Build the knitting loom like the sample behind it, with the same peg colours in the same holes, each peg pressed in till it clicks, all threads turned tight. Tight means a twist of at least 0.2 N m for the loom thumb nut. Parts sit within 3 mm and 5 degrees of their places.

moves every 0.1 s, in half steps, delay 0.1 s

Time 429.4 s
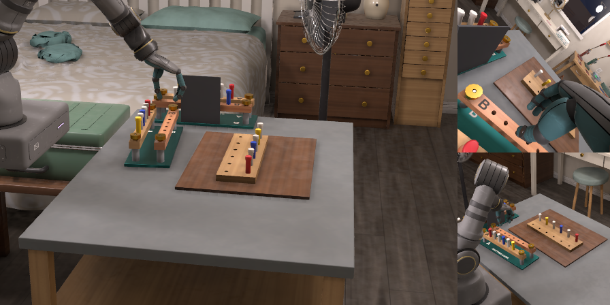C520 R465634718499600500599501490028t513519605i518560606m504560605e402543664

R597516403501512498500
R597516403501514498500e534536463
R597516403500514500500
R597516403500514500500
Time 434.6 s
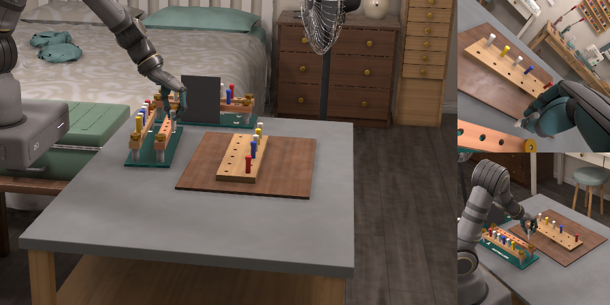C520 R467637690501600500591499458003t513531604i517545605m503549605e396540659

R469500514502502501500t500506498i500497499m500496499
R483502507
hold
R497502501
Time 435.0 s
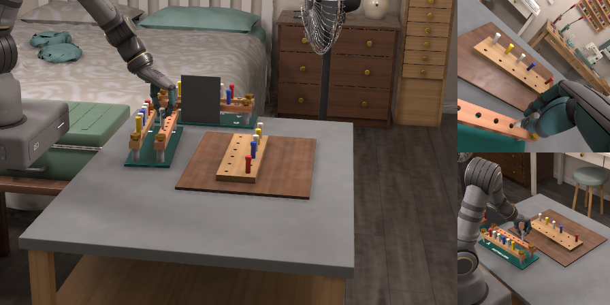C520 R462637692501600500590500457004t513531604i518545605m503549606e392538662

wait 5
R502500496
hold
hold
hold
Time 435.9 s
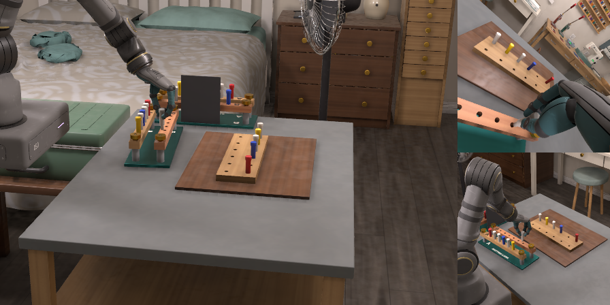C520 R462637692500600501590500457004t513531604i518545605m503548606e393538662

R501500498499500502500
R504500500495500502500
R506502501490500502500
R506506501
R504508500
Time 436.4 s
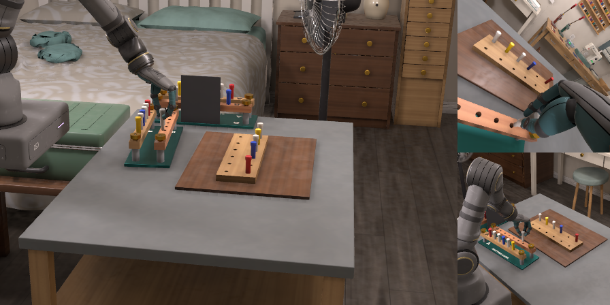C520 R462638692499600497590499457004t513531604i518545605m503548606e394538662

R501510498
R501512498
R501512498
R500512500
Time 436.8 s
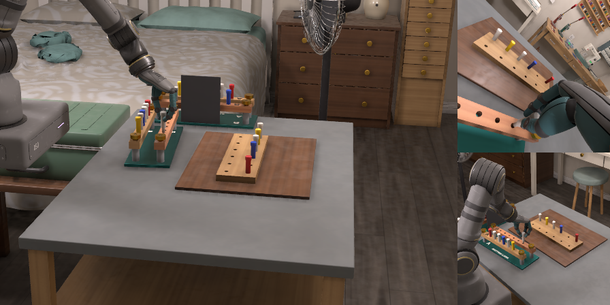C520 R462639692499600496590499457004t513531604i518545605m503548606e396540662

R500512500m501495497
R500512500
R501510498
hold
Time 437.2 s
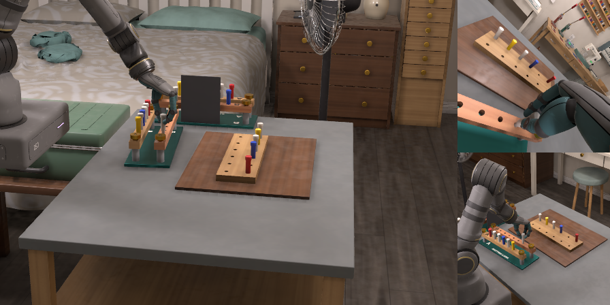C520 R462641692500600496590499457004t513531604i518545605m504548605e398541662

Rt500509497
R501500498t500510497i500496498
hold
Rm500495498
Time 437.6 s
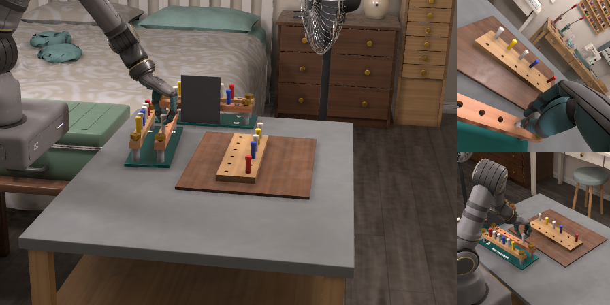C520 R462641692500600496590499457003t513531604i518545605m504548605e398541662

hold
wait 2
R498508499t500511496i499495498m501494497
R496514500t500514495i499493498m501493497
R495520502i499493497
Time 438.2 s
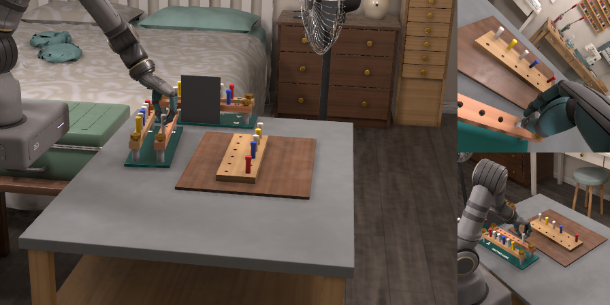C520 R462641692500600496590499457003t513531604i518545605m504548605e398541662

R496524500
R497524501t500514494
R498524499
R499522497
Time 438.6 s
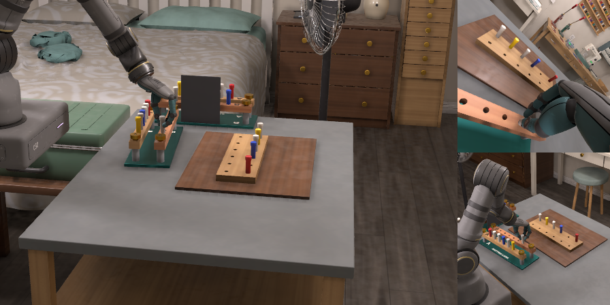C520 R462644693500600496590498457001t513532604i517543604m504549605e400542662

R499518497i500497499
Rt501513495i500494498m500494498
hold
hold
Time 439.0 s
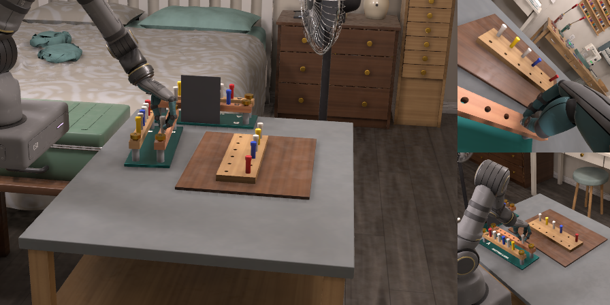C520 R462645693500600496590498457000t513533603i518541603m504550605e401542662

hold
R499508497t500506498i499498499m500496499
R499506497t499500500i500501500m500499500
R499504497t500499500m500501500
R499502497t500498500i500502500m500502500
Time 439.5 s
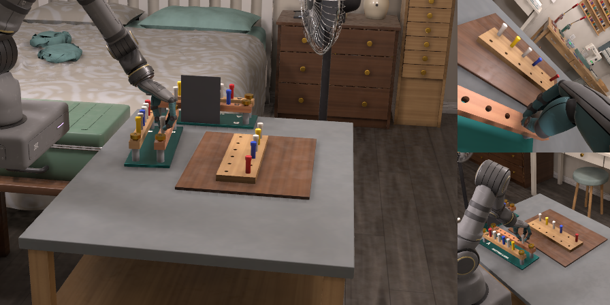C520 R462645693500600496590498457000t513533603i518541603m503550605e401543662

R499498497t500498500i500503500m500502500
R499496497t500497500i500504500m500503500
R501494498t500491501i501515502m500509500
R501494498t500490501i500519502m501511500
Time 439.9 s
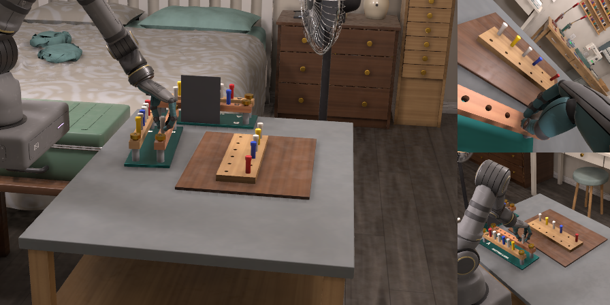C520 R462645693499600496590499457006t513530603i518543603m503553605e401542662

R501494498i500520501m500506500
R501494498t500495500i499507500m500501500
R500486500i499500500m500498500
R501476498
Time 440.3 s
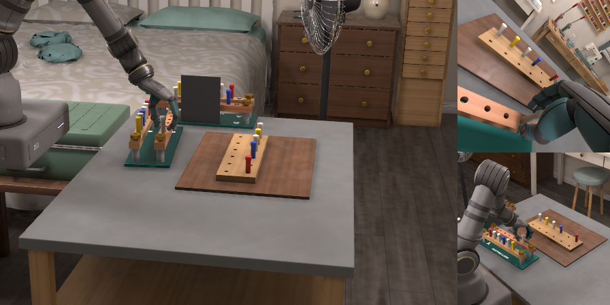C520 R462644693499600496590499457029t513521604i518563605m503561605e400542662

R501456498
R502440496i500499500
R509444491
R517462484
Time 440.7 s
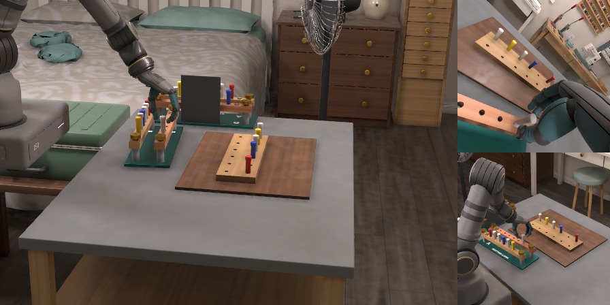C520 R462638692500600496590499457028t513520604i517560605m504560605e395539663

R523486476
R526500475
R519510480
R510514489
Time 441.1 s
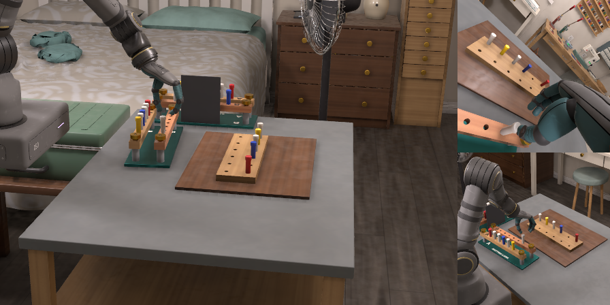C520 R465634690499600496590499457028t513520604i517560605m504560605e393538662

R504514497
R499512502
R499510502
R499514502
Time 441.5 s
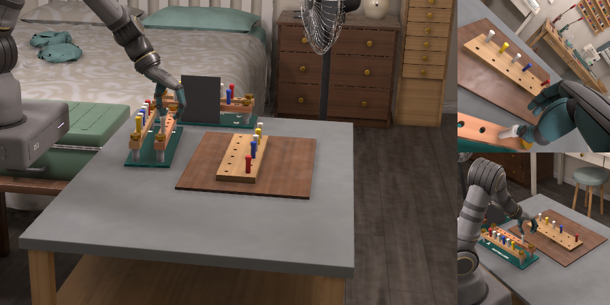C520 R466636689499600496590499457028t513520604i517560605m504560605e395539661

R500522500t500499501
R500530500t500498501
R499528497
R501522498t500497501
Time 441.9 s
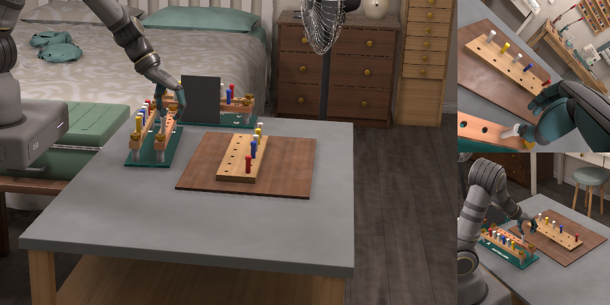C520 R466637689499600497590499457026t513521604i517560605m504560605e396540661

Rt501496501
Rt501496502
hold
Rt501496502
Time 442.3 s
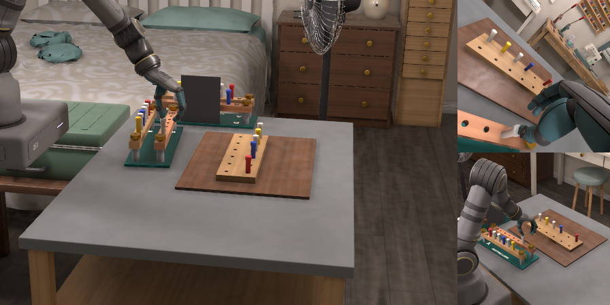C520 R466638689499600497590500457027t512521604i517560605m504560605e397540661

R499512497t501495502
R499496497e495498497
R504484493t502495501
R510474489
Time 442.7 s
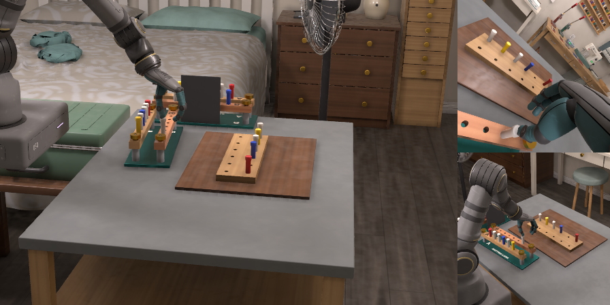C520 R466637689499600497590500457027t512520605i517560605m504560605e396540661

R529474477t501499500
R555486460501500498500t499502499
R581502439t499503499
R601514425503500499500
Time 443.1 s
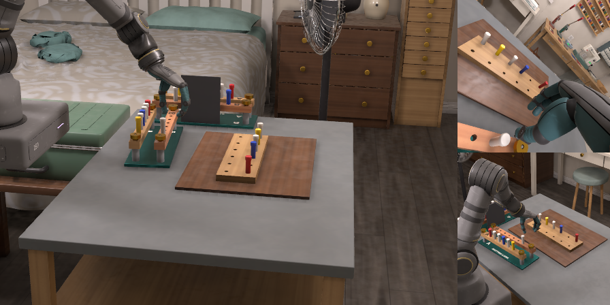C520 R470634686499600496590499457031t514517605i517560605m504560605e395540660

R609522418
R615526416503500499500e565562449
R616528414503500499500
R616528414
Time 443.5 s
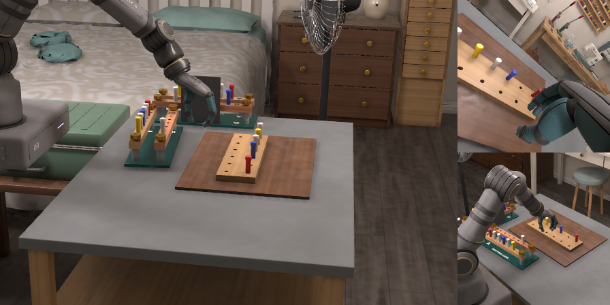C520 R487637674499600498590500457028t513519604i517560605m504560605e404547653

R609528420503498499500
R595526429
R577524442504500497500
R557520457
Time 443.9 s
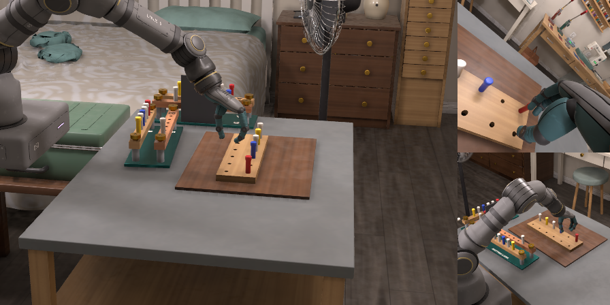C520 R505641661499600499590501457028t513519604i517560605m504560605e414559647

R538516472
R522512482
R512508490
hold
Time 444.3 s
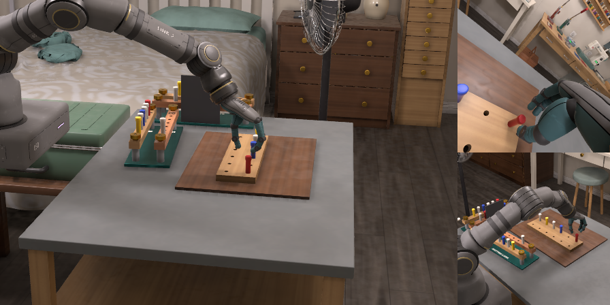C520 R513645655499600500590501457028t513519604i517560605m504560605e418566645

hold
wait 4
R499498502
hold
hold
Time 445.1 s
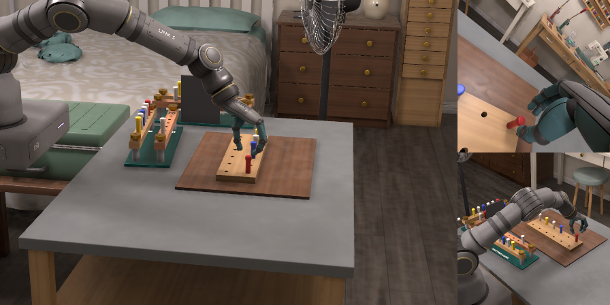C520 R513645654500600500590500457028t513519604i517560605m504560605e419567645

hold
hold
R500512500t500505500i500496500m500495500
R502524501
R502538501m500495500
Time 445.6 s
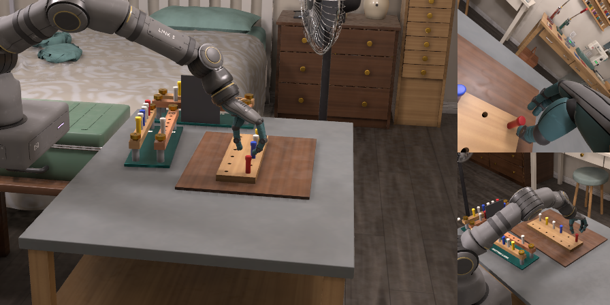C520 R513645655500600500590500457027t513520604i517559605m504559605e419566645

R502542501t500504500i500496500m500495500e513524497
R501536498t500504500m500495500
R499526497i500496500m500495500
Rt500504500i500496500m500495500
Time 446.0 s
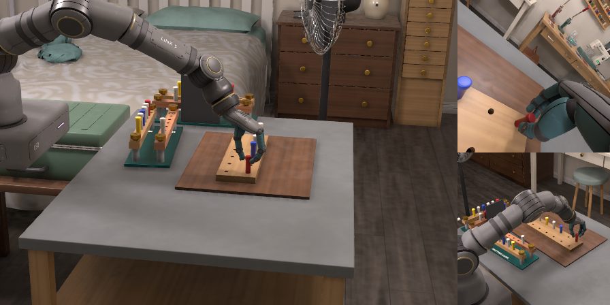C520 R513652655500600500590500457016t513525604i517554605m504552605e421570645

Rt500504500i500496500m500495500
Rt500504500i500496500m500495500
R500500500t500505500i500496500m500495500
Rt499499500i500496501m500500499
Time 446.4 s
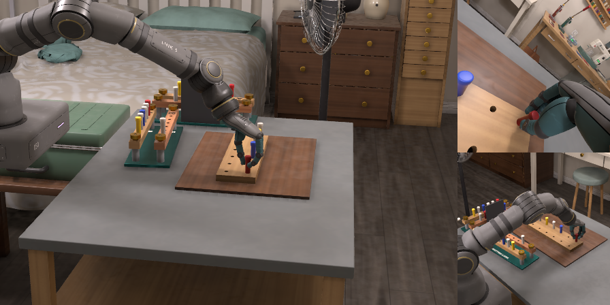C520 R513653655500600500590500457007t513529605i517550605m504547606e421571645

Rt500503499i500499500m500498499
Rt500507497i500497498m500497498
R500498500t501512496i500496497m500496498
R500482500t500509497i500496498
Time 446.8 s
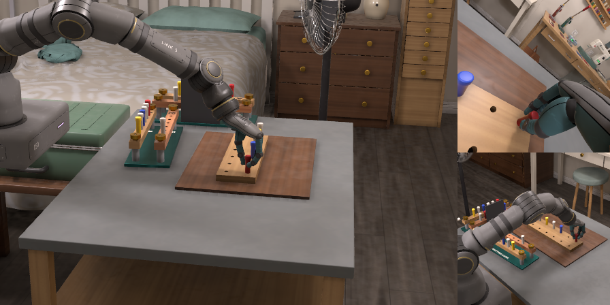C520 R513653655500600500590500457006t513529605i517549606m503546605e421571645

R497464501m500497499
R487454509500498500500t500507498
R471456523
R447464545500496500500
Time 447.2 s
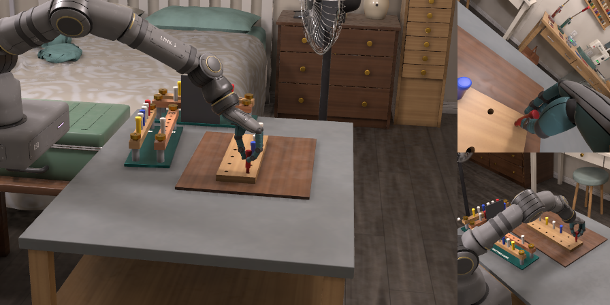C520 R513649655500600500590500457004t513531604i518549605m503546605e420568645

R426470564500496500500
R410474574499496502500e455432520
R402476581499494502500i500494498m501496498e453434524
R399478584t500509497e451438527
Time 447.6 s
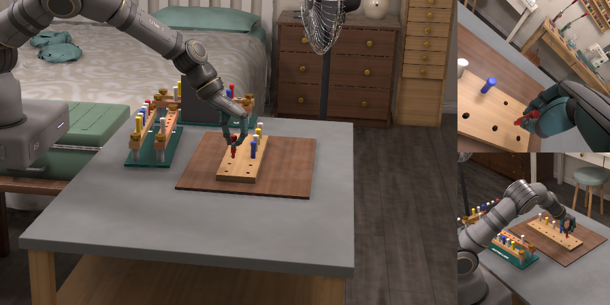C520 R503644664500600500591500459004t513531604i518549605m503546605e414558648

R398478586502494501500t500510497i499493498
R398480586502494501500
R398480586
R400480585499494502500
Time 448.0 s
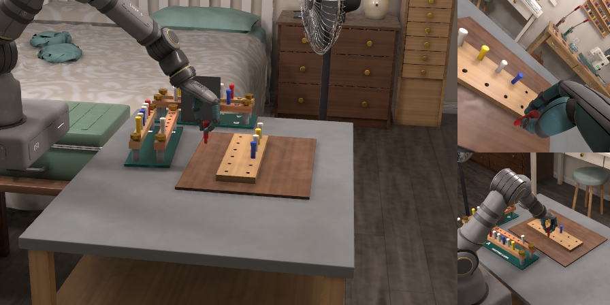C520 R486640678500600500592500462004t513531604i518549605m504546605e406548653

R404482582
R416484572499494502500
R428488560e468478524
R445494544
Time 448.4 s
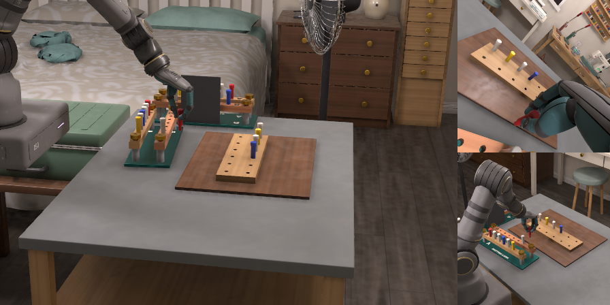C520 R470637692500600500594500465004t513531604i517549605m504546605e398541660

R460500532502498501500t500507498i500495498m500497499
R477504520
R488506510
hold
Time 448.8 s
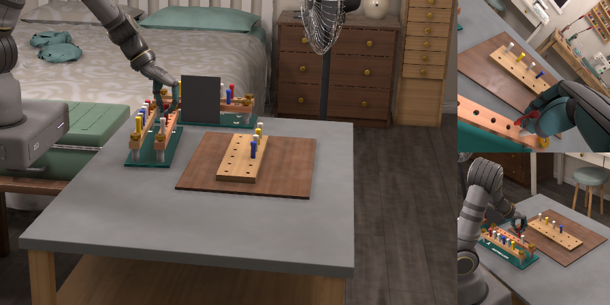C520 R463637699500600500594500466004t513530604i518549605m504546606e395539662

R498504499
hold
hold
hold
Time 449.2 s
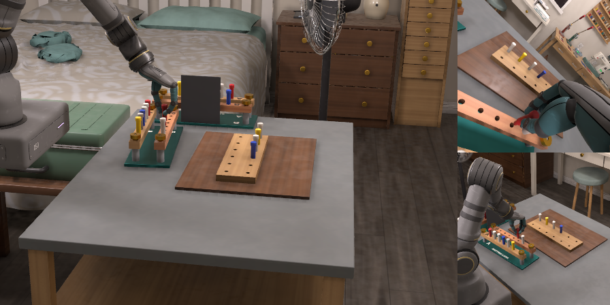C520 R462637699500600500594500466004t513530604i518549605m504546606e395539663

hold
hold
hold
R501498498
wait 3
R501500498
hold
R502502496
R501506498
R501510498
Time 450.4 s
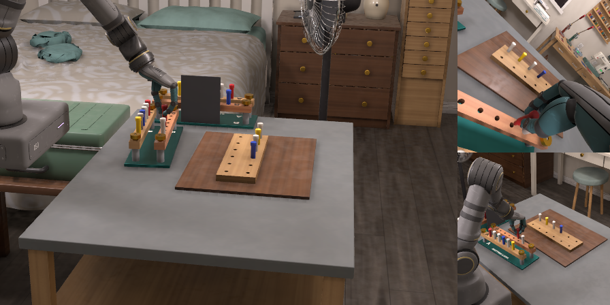C520 R462638699500600500594500466004t513530604i518549605m504546606e395539663

R501512498
R501512498
R501510498
R501510498
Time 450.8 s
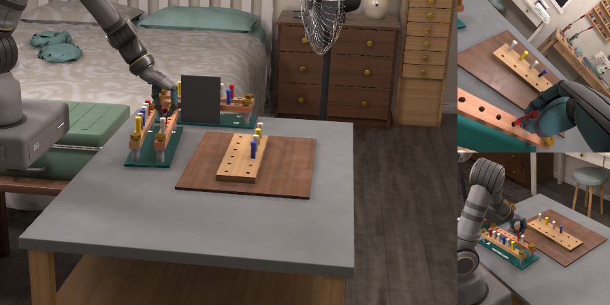C520 R462640699500600500594500466004t513530604i518549605m504546606e397540662

R501512498
R501512498
R500508500
hold
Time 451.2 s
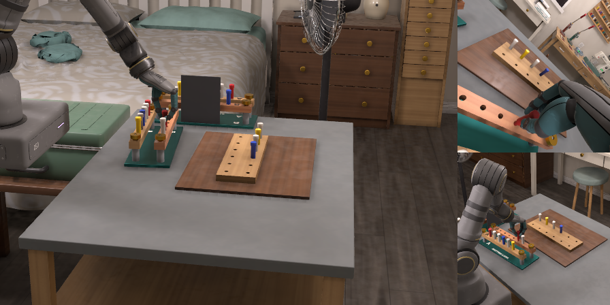C520 R462641699500600500594500466004t513530604i518548605m504546606e398541662

Rt501509497i500494498
Rt501510497
Ri499493497m500497498
hold
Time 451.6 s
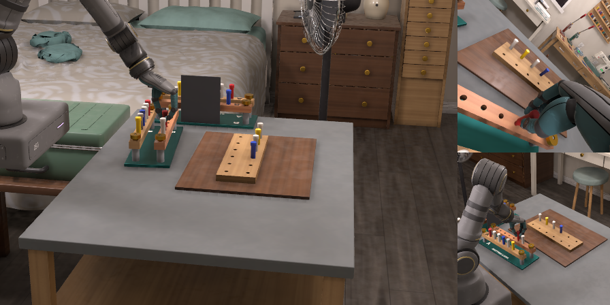C520 R462641699500600500594500466004t513531604i518548605m504546605e399541662

R501504498
R500510500
R500514500
R500516500
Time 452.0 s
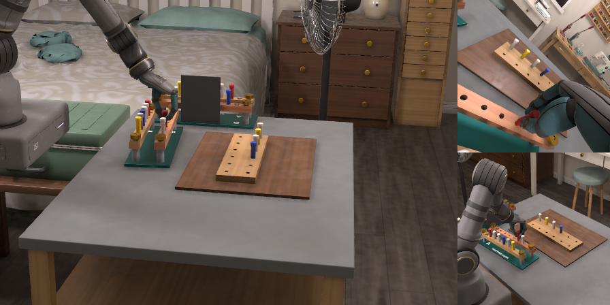C520 R462642699500600500594500466004t513531604i517548605m503545605e399541662

R501514498
R499510497
hold
hold
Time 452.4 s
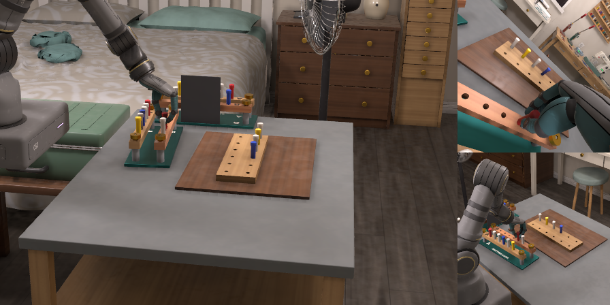C520 R462643699500600500594500466004t513530604i517548604m503545604e400542662

hold
Rt500505498i500497499m500499500
R501504498t499500500i500499500m500499500
R501502498t500499500i500501500m500501500
Rt500498500i500502500m500502500
R500498500t500498500i500503500m500503500
R500496500t500498500i500503500m500504500
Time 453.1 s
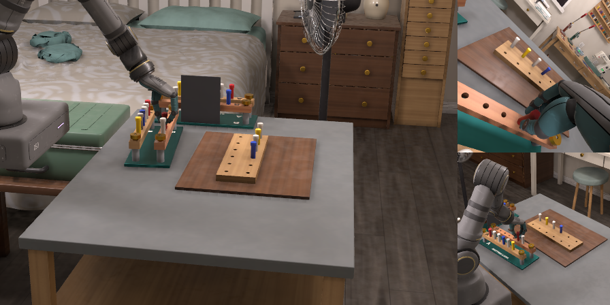C520 R462643699500600500594500466007t513528605i517550605m503546604e400542662

R500494500t500492500i500509500m500513500
R501494498t500492500i500509501m500512501
R501494498i500506501
R501492498
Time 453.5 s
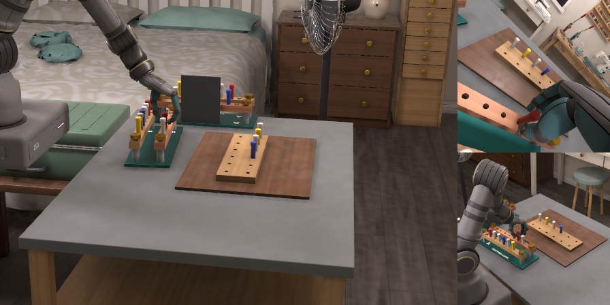C520 R462643699500600500594500466024t513521605i517559605m503558605e400541662

R501486498
R498476499
R498464499
R501456498
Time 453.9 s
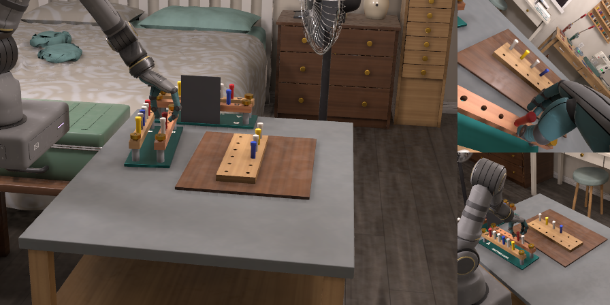C520 R462640699500600500594500466027t513520605i517559606m503560605e398540663

R510462494
R521472488
R529488485
R530500484
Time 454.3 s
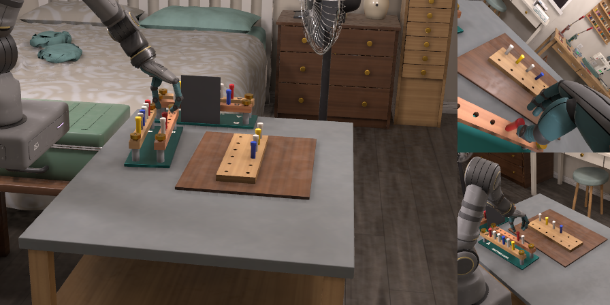C520 R464634699500600500594500466027t513520605i517559606m503560605e393538663

R521510488
R512514495
R504514497
R498512499
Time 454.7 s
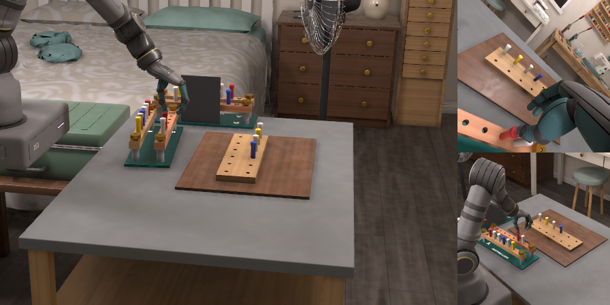C520 R467636697500600500594500466027t513520605i517559606m503560605e396539662

R498510499
R498516499
R498524499t499499500
R499530497t499498500e523514494
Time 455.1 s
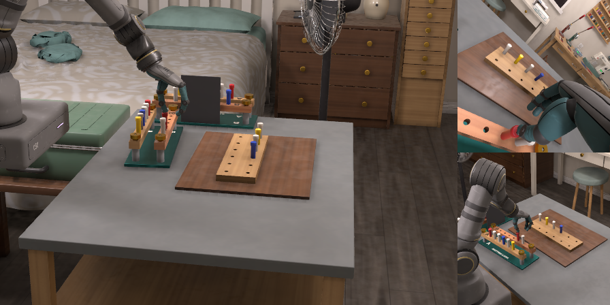C520 R467637697500600501594500466026t514520604i517559606m503560605e397540662

R499526497
hold
Rt499497502
Rt499496502
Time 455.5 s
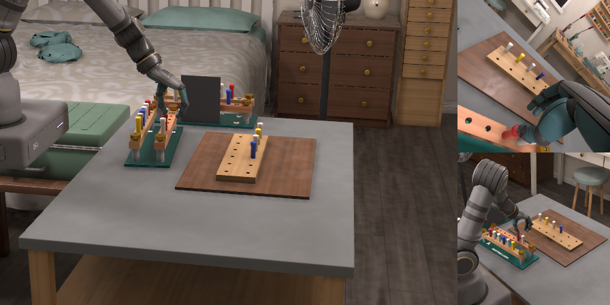C520 R467638697500600501594501466026t513521603i517559606m503560605e398541661

hold
Rt499495502
R499512497
R499498497
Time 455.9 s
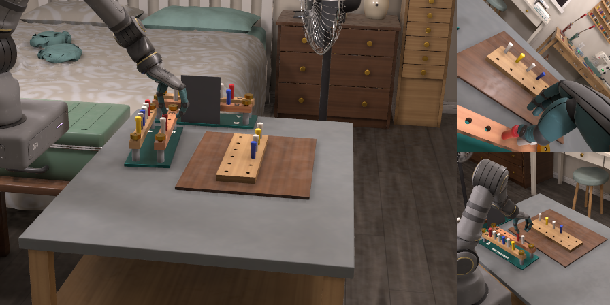C520 R467638697499600502594501466026t513521604i517559606m503560605e398541661

R504484497t499494502
R510474498
R530474497498498499500t499497500
R559486493498496499500t500502499
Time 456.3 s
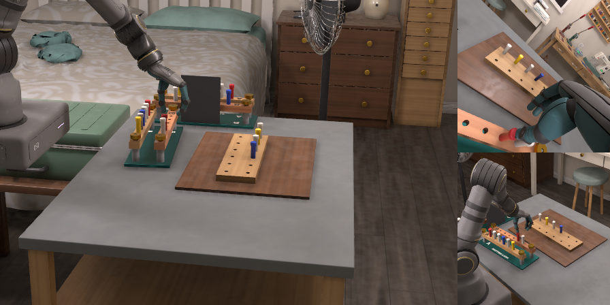C520 R468635697499600501594501466031t512515606i517559606m503560605e397540661

R589502490t501503499
R614514487500494500500t501503499
R625522486500492500500e584572479
R630526484501492498500e584580483
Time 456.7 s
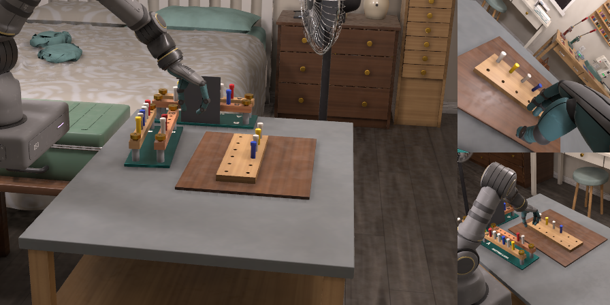C520 R482635696499600500595501469028t513518605i517559606m503560605e404545659

R632528485499492497500e580586492
R631530487501492498500e574590503
R620530488e565590512
R604528489501494498500e553582515
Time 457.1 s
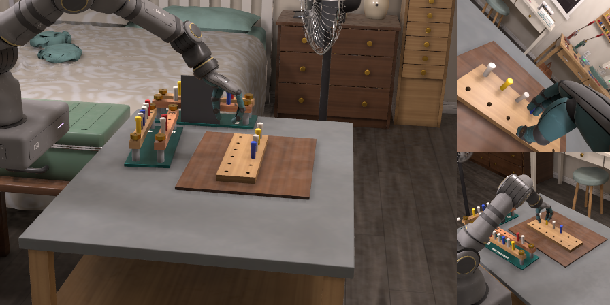C520 R503640694499600500596501473028t513519604i517559606m503560605e417558657

R580522490e540568518
R559518493499496497500e529554514
R540514495
R523510498
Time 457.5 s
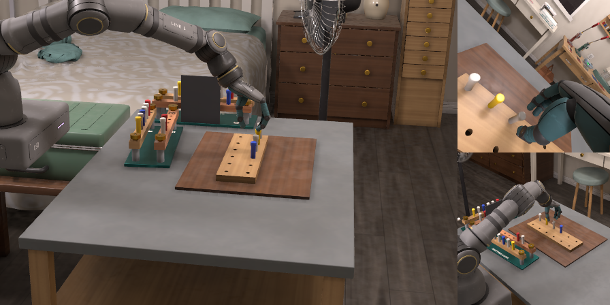C520 R517644692499600500597501475028t513519604i517559606m503560605e425571660

R513506497
hold
hold
R500500500
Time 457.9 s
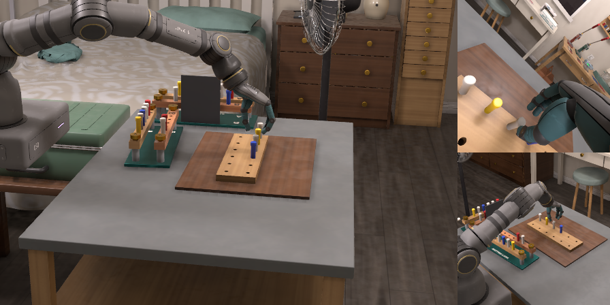C520 R519645692500600500597500476028t513519604i517559606m503560605e427574661

hold
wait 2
R498510499t500503500i500496500m500497500
R496522498t500505500i500494500m500495500
R496536498i500494500m500495500
